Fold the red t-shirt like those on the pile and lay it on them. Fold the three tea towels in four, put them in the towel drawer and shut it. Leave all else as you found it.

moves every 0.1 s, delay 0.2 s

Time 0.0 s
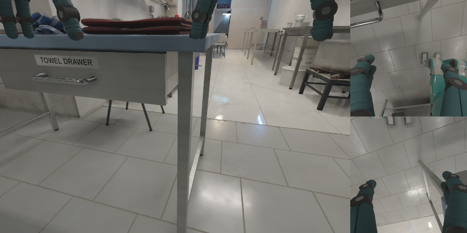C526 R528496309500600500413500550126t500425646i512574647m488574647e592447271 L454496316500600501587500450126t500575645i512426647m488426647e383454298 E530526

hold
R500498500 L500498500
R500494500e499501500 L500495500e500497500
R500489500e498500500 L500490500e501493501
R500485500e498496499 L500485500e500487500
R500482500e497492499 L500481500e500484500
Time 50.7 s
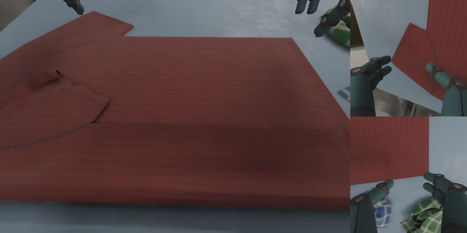C554 R568533332500600505509495599057t500462646i512536647m488537646e612460271 L453529354500592539496539408067t500542645i512458647m488458647e404476275 E500554

R501502504500499500500 L497503507500486494500
R500502504t500501500 L498503506501486494500t500499500
R500502505499499500500t500501500i500499500m500499500 L497502507501486494500t500499500i500501500m500501500
R500502505 L496502507500485494500
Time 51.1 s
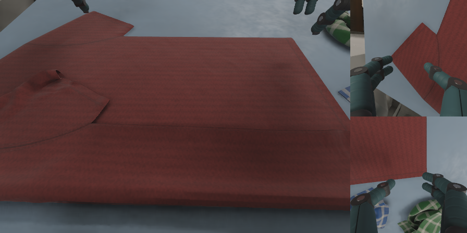C554 R568533334500600504507496600053t500464645i512535647m488535646e610461272 L452531358501592540520539410062t500540645i512461647m488461647e405478275 E500554

R500502505500499500500t500504500i500497500m500497500 L497503507500486494500t500496500i500503500m500503500
R501502505500499500500t500501500i500499500m500500501 L497503507501486493500t500499500
R501502505499499500500t500504500i500497500m500497500 L497502507501486493500t500495500i500504500m500504500
R500502504499499500500t500501500i500499500m500499500 L497503506501486494500t500499500i500502500m500502500
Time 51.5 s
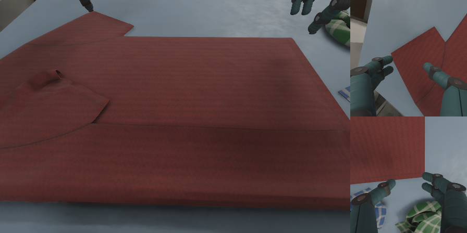C554 R568534337500600503506497600049t500467645i512533647m488533646e608462274 L450532361501591541546536418058t500537645i512462647m488462647e407481276 E500554

R500502504t500499500i500499500 L497503507501485494500
R500502505500499500500t500499500i500499500m500499500 L497503507500485494500t500499500e504500502
R500502505 L497502507500486494500t500500501i500501500m500501500
R500502505500499500500 L497502507501486494500t500499500
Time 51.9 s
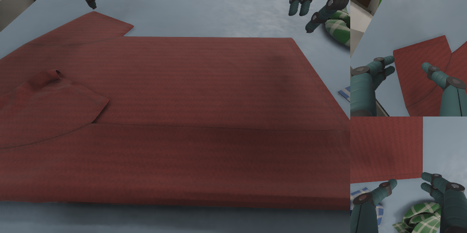C554 R568535339500600502505498600047t500468645i512532647m488532647e607463275 L449533364501591542564532430054t500535645i512465647m488465647e409482276 E500554

R500502505499499500500t500504499i500497499m500497499 L497503506501486494500t500496499i500504499m500504499
R500502504499499500500t500502500i500498500m500498500 L497503507500486493500t500499500i500501500m500501500
R501501505t500504499i500496499m500496499 L497503507500486493500t500496500i500503500m500503500
R501502505500499500500t500501500i500499500m500499500 L497502507501486494500t500500501i500500501m500500501
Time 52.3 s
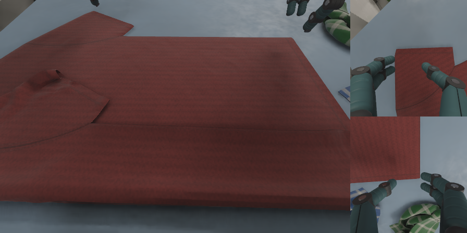C554 R568536341500600501503499600046t500468645i512531647m488531646e605463276 L448534367501591542580525446051t500534645i512466647m488466647e411483277 E500554

R500502504t500503500i500498500m500498500 L497502507501486494500t500496500i500503500m500503500
R500502504499499499500t500500501i500500501m500499501 L497503507501486494500t500499500i500501500m500501500
R500502505t500503500i500498500m500498500 L497503507500485494500t500500499i500502500m500502500
R500503505500499500500t500499500i500500501m500500501 L497503507500486494500t500501500
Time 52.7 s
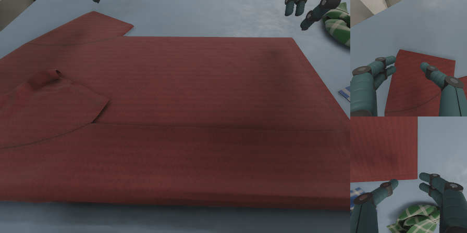C554 R569537343500600501502499600040t500472645i512528646m488528646e602464278 L446535370501590543593515467046t500531646i512468647m488468647e414485277 E500554

R501506503t500499500i500499500 L498506507501489495500
R501508502i500501500 L499510507501491496500
R500509502 L501511507500492496500
R500509502m500500499 L500510508500492496500
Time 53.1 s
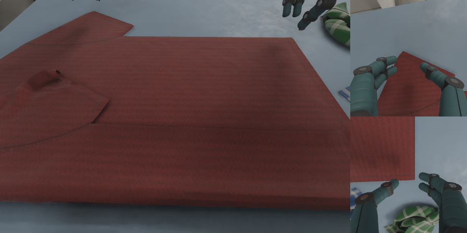C554 R569538345500600500500500600039t500472645i512528647m488528647e600465278 L445537373500590544598508484045t500531645i512469647m488469647e417485278 E500554

R500510502 L500511508500493497500
R500509502 L500511507500493497500
R500506501 L501506504
Ri500499500
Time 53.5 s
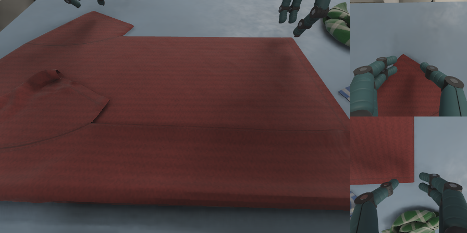C554 R569543346500600500500500600040t500471645i512529647m488528646e598468279 L445543377500590543600501497045t500532646i512470647m488469647e424486280 E500554

L500500500
L499501500500499500500
hold
hold
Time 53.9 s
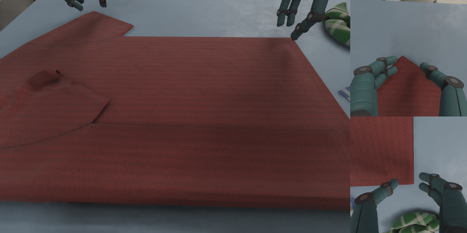C554 R569544346500600500500500600040t500471645i512528647m488528646e598469279 L445544377500590544600500499045t500532646i512470647m488470647e424486280 E500554

hold
hold
R498504499 L500503497500500503500
R496508498 L500507494500499506500
R495510498 L499509493500499507500
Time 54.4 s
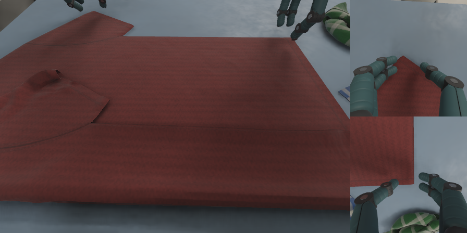C554 R569544346500600500500500600040t500471645i512528647m488528646e598469279 L445544377499590544600500500045t500532646i512470647m488470647e424486280 E500554

R496509499 L499509493500499506500
R498507499 L499507496500499504500
R499506500 L500506499
R500505500 L500505500
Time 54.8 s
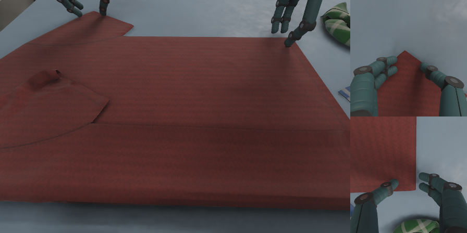C554 R567548345500600500500500600040t500471645i512528647m488528646e597471279 L444548374490589544599510502045t500532646i512470647m488470647e424488279 E500554

R500505500 L499506499
L499507500
Lt500502500
Rt500501500i500498500m500499500 L498506500t500498500i500503499m500503499
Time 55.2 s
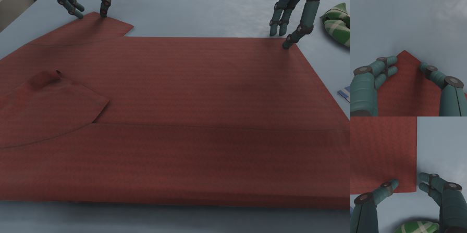C554 R567549345500600500500500600040t500471645i512528647m488528646e596472279 L445548375490589544599510502043t500530645i512470647m488469647e425489279 E500554

Rt500507499i500493499m500494499 Lt500493499i500507499m500507499
Rt500515496i500488497m500488497 Lt500487497i500511497m500511497
Rt500519494i500484496m500485496 Lt500486497i500511498m500511498
Rt500516495i500487496m500488497 Lt500486496i500512497m500514497
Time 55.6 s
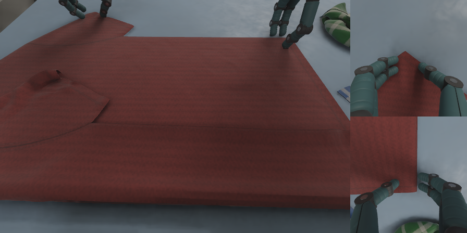C554 R567549345500600500500500600028t500477643i512522645m488523645e596472280 L445549375490589544599510502031t500523643i512476645m488474645e425489279 E500554

Rt500507499i500493499m500493499 Lt500493499i500506499m500510499
Rt500500502i500498501m500498501 Lt500499501i500502500m500506500
Rt500496503i500501502m500501502 Lt500503503i500499502m500502502
Rt500495503m500502502 Lt500504503i500498502m500500502
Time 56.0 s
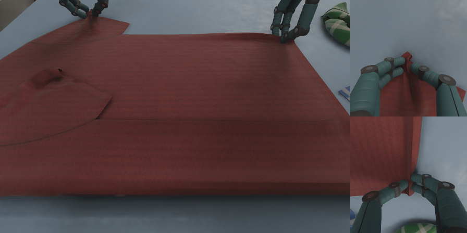C554 R567550345500600500500500600005t500490640i512512643m488512643e596472279 L444549375489589544599511502010t500512641i512485643m488483643e425489279 E500554

Ri500502502 Lt500504502
Rt500493503i500504502m500504502 Lt500505502i500497501m500497502
Rt500491504i500507502m500507502 Lt500508502i500495501m500495502
Rt500491503i500508501 L500504500t500508501i500494501m500494502
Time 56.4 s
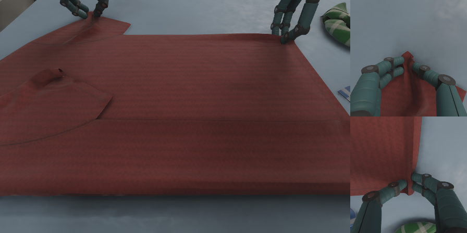C554 R567550345500600501500499600009t500488642i512513645m488514645e596472279 L444549375489589544599511502016t500516644i512483645m488483644e425489279 E500554

Rt500491503i500507501m500506501 Lt500508502m500494502
Rt500491503m500505501 Lt500508501m500494502
Rt500491502i500501500 Lt500507502m500494502
Rt500491502m500502500 Lt500507502m500494502
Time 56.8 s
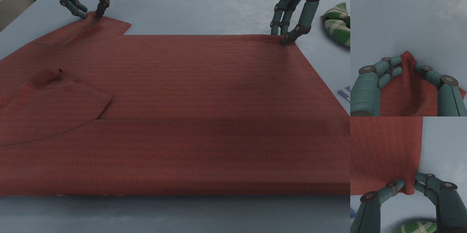C554 R567549345500600501500499600021t500482644i512521646m488520646e596472279 L444549375489589544599511502025t500520644i512478646m488480645e425489279 E500554

Rt500500501i500498500m500498500 Lt500499500i500502499m500500501
Rt500508498i500494498m500493498 Lt500491498i500508498m500507498
Rt500515495i500489496m500487496 Lt500484494i500513496m500513496
Rt500518493i500487495m500486495 Lt500484493i500513496m500515495
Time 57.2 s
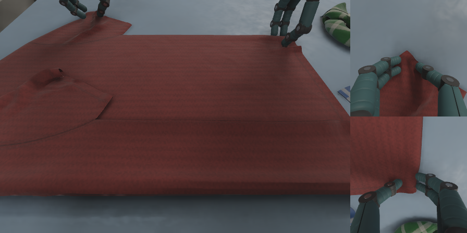C554 R567549345500600500501500600024t500480645i512521646m488521647e596472280 L444548375490589544599511502027t500522645i512478646m488477646e425489279 E500554

Rt500515494i500487496m500487495 Lt500485494i500512496m500516496
Rt500509497i500492498m500492497 Lt500492498i500507498m500510498
Rt500503500i500497500m500496500 L500502500t500499502i500502501m500503501
Rt500500501i500499501m500499501 Lt500502503i500499502m500501502
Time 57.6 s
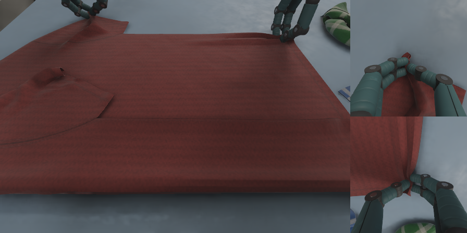C554 R567550345500600500500500600000t500494640i512510643m488510643e596472279 L444549374489589544599511502000t500504638i512492642m488491642e425489279 E500554

Rt500501501m500498501 Lt500503503
R500502500t500500501 Lt500503503i500499502m500499502
Rt500505498i500495498m500494498 Lt500500501i500501501m500501501
Rt500506498i500494498
Rt500512494i500489496m500489495 Lt500494497i500506498m500505499
Rt500515493i500487495m500487494 Lt500492496i500507497m500507498
Rt500516491i500486494m500485493 Lt500486493i500511495m500511496
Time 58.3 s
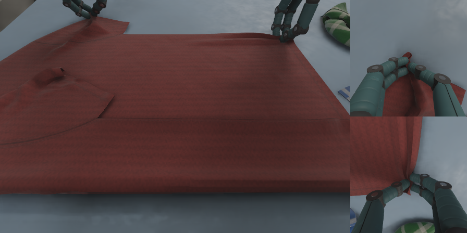C554 R567550345500600501500499600000t500494642i512509644m488509645e596472279 L444549374489589544599511502000t500506642i512493644m488493644e425489279 E500554

Rt500516491 Lt500484491i500512494m500513495
Rt500516491i500486494 Lt500484491m500514494
Li500511495
Lt500485491m500515494
Rm500485493
hold
Lt500484491i500511494
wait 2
R500499500501500500500 L500494497501500498500
R500495499503500500500 L500484493502500497500i500512494e479498495
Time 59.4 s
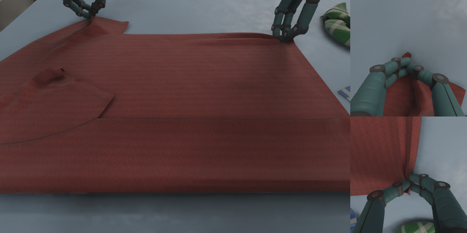C554 R567550345500600501500499600000t500495642i512508644m488509645e596472279 L444549375489589544599511502000t500503642i512496644m488494644e425489279 E500554

R500492498505500500500 L499477493502501498500t500486492i500510495m500513494e477494495
R500491498505500500500t500516491e511490495 L500477492502501498500t500492496i500506498m500509497e481495495
R500494497504500500500 L500480491502500497500t500496499i500502500m500505499
R500492498504499500500 L499478492502500497500t500496498
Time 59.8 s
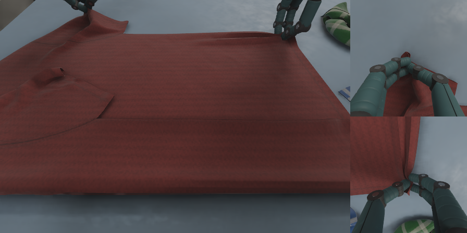C554 R567547345500600505501495600000t500495642i512507644m488508644e600470278 L444542372492588546600508502000t500503642i512496644m488494644e418488277 E500554

R500494496506500500500 L499480488502501497500t500495498i500503499m500506498
R500495495508500501500 L500481483503501497500t500494498
R500495494508500501500 L500481480504501498500
R500494494508500500500 L500481480504501498500t500494497i500504498m500507497
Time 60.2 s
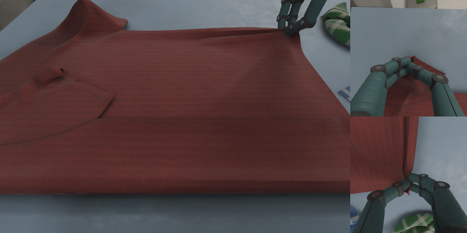C554 R567544344500599513500487599000t500495642i512508644m488508644e605467275 L444532368496587549600504501000t500504643i512496645m488494645e410487274 E500554

R500495494508500500500 L500481482504501498500t500494497
R500495494509500500500 L499482482504500498500t500492496i500506498m500509497
R500496493509500500500 L500485482503500499500t500494497i500504498m500508497e484496490
R500497493508500500500t500516491 L500489482502500500500
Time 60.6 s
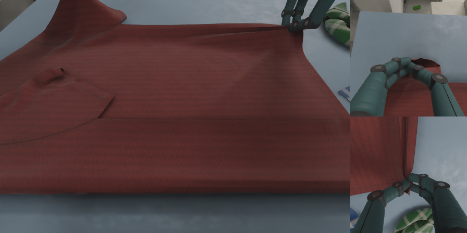C554 R567541341500596527500473596000t500495642i512508644m488508644e613464270 L444522358499583556600501500000t500504643i512497644m488494645e398487267 E500554

R500497493508500500500 L500489483502500500500t500493497i500504498
R499497492508500501500 L500490484
R500496493509500501500m500485493e510496490 L499490484501500500500
R500497493508500500500 L500490484502500500500
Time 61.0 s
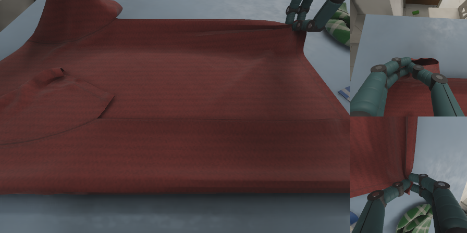C554 R567540339501593538500462593000t500495642i512508644m488508644e617464266 L444517352500581559600500500000t500504643i512497644m488494646e394486264 E500554

R500498495505500500500 L500494490
R500501498
hold
hold
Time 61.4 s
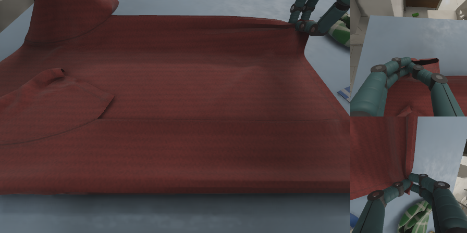C554 R567538336500588548501452588000t500495642i512508644m488509645e621463263 L444513345500579561600500500000t500504644i512497645m488494646e391486262 E500554

hold
hold
R500501500
hold
R500501499
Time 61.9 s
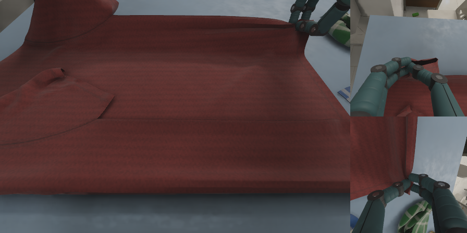C554 R567538336500588548501452588000t500495642i512508644m488509645e621463263 L444513345500580561600500500000t500504644i512497645m488494646e391486262 E500554

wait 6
B499500500
B491500500
B477500500
B462500500
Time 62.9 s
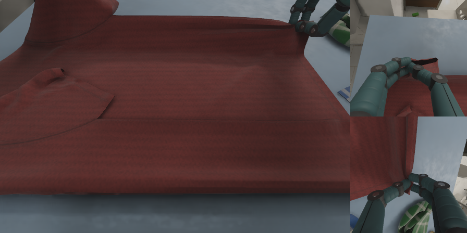C554 R567539336500588548500452588000t500495642i512508644m488509645e621463263 L444513345500580561600500500000t500504644i512497645m488494646e391486261 E500554

B453500500
B453500499
B463500499
B480500500
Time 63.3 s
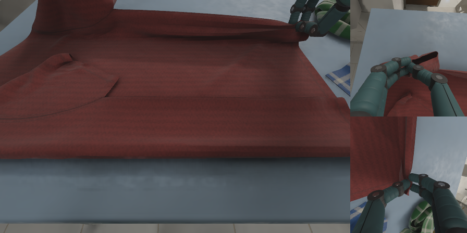C554 R567538336500588548500452588000t500495642i512508644m488509645e621463263 L444513346500580561600500500000t500504644i512497645m488494646e391486262 E500554

hold
hold
hold
hold
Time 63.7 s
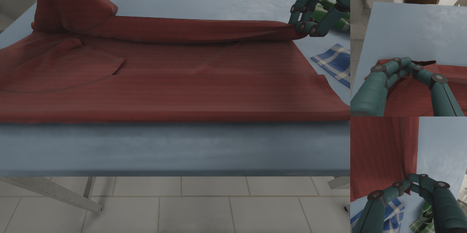C554 R567538336500588548500452588000t500495642i512508644m488509645e621464263 L444513345500579561600500500000t500504644i512497645m488494646e391486262 E500554

hold
hold
hold
hold
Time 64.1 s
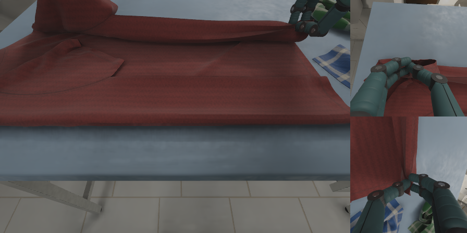C554 R567538336500588548500452588000t500495642i512508644m488509645e621463263 L444513346500579561600500500000t500504644i512497645m488494646e391486262 E500554

hold
hold
hold
hold
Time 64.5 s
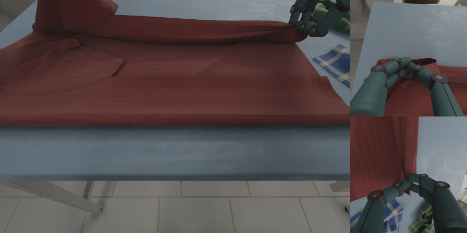C554 R567539336500588548500452588000t500495642i512508644m488509645e621463263 L444513345500580561600500500000t500504644i512497645m488494646e391486262 E500554

R500500499503500500500 L500502491502500500500
R500500498506500500500 L500505481505500500500
R500501497507500500500 L500509477505500500500
R500502497507500500500 L500510477505500500500
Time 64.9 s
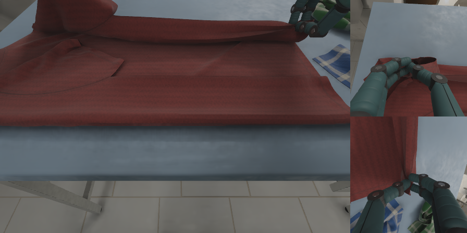C554 R567539336500586551500449586000t500495642i512508644m488509645e621464262 L444514343500578562600500500000t500504644i512497645m488494646e390486260 E500554

R500503498507500500500t500516491 L500511478505500499500
R500504497506500500500 L500511478504500499500
R500503497506500500500 L500511477504500500500e490506482
R500503498507500500500i500486493 L500511478505500500500
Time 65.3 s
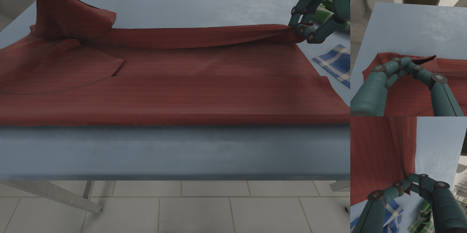C554 R567539335500581559500441581000t500495642i512508644m488509645e623466260 L444518333500573568600500500000t500504644i512497645m488494646e385491252 E500554

R500502499505500500500 L500514481504500500500
R499502498503500500500 L501518482502500500500e499518481
R500502499503500500500 L501519484502500500500e502524478
R500502498503500500500 L500519484503500500500e504526476
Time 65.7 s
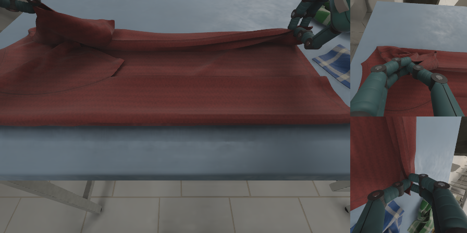C554 R567541334500576565500435576000t500495642i512508644m488509645e624469258 L444524324500569573600500500000t500504643i512497645m488494646e381495244 E500554

R500501499503500500500 L501519483503500500500e505527473
R500502499502500500500 L501518484503500500500e507526472
R500501499502500500500 L500518484503500500500e507523471
R500502498503500500500 L500519483503500500500e505517473
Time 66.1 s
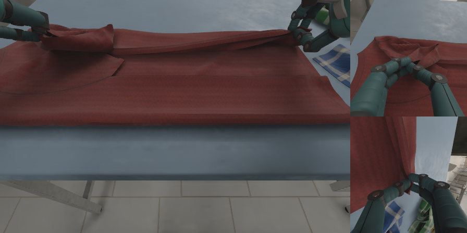C554 R567541334500573569500431573000t500495642i512508644m488509645e625471257 L445532317500566575600500500000t500504643i512497645m488494646e383506234 E500554

R500502499503500500500 L501518483503500500500e503512475
R500501499502500500500 L501517485502500500500e505512475
L500511491
R500501500501500500500 L500504497
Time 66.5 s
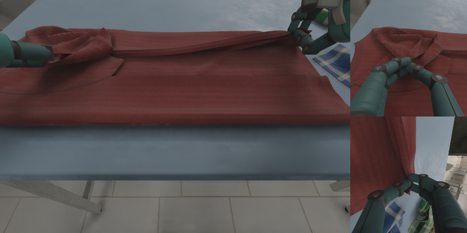C554 R567542333500570571500429570000t500495642i512508644m488509645e625473255 L445540310500563578600500500000t500504643i512497645m488494646e385514222 E500554

hold
hold
hold
hold
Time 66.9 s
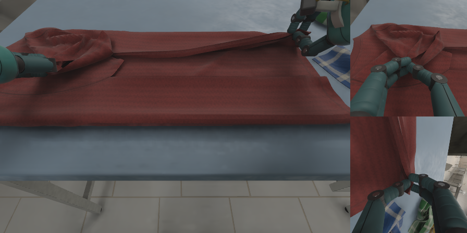C554 R567542333500569572500428569000t500495642i512508644m488509645e625474255 L445542308500562578600500500000t500504643i512497645m488494646e386516217 E500554

R500501500
R500502500 L499501501
hold
L500501500
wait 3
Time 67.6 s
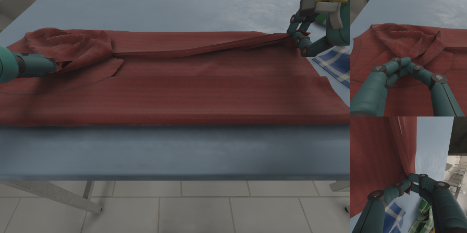C554 R567543333500569572500428569000t500495642i512508644m488509645e625474255 L445543308500562578600500500000t500504643i512497645m488494646e386516217 E500554

hold
L500501496
R500501499 L500502493
L500503491
R500501499m500485493 L500503492
Rt500511495i500490496m500489496 L500502495t500497498i500501499m500504498
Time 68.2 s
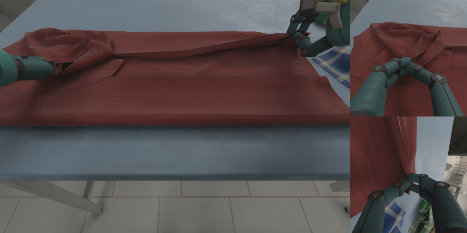C554 R567543333500569572500428569000t500495642i512508644m488509645e625474255 L445543307500562578600500500000t500504643i512497645m488494646e386516216 E500554

Rt500500501i500498500m500497500 L500501498t500505501i500495501m500498500
Rt500493503i500503501m500502501 Lt500510502i500491502m500494501
Rt500492503i500504502m500503501 Lt500511502m500493501
Rt500492503i500505502m500504501 Li500494501
